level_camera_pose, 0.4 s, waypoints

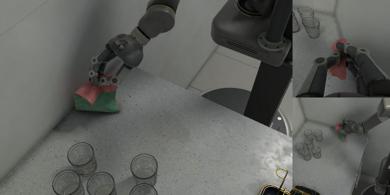R -187 758 668, -72 58 -38, -62 -27 74, 0, tips 0 -3 174, 30 -7 172, 0 21 181, -30 10 174. Camera 1767, -4 79 62, 100 5 0
R453689417428558462438473574000t500500500i500500500m500500500r500500500

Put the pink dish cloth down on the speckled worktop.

R450707421429559462439474575000t500520488m500475491
